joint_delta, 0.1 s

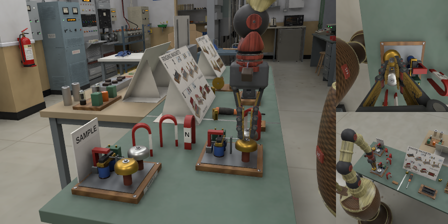R joints -7 1 42 117 0 20 100, 400 44 106, 0 0 -100, 100 -7 0, 14. Torso joints 319. Base. Camera 444 798 400, 21 -93 -31, -98 -20 -5

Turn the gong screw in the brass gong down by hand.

R499504499493499505207500 B500500500
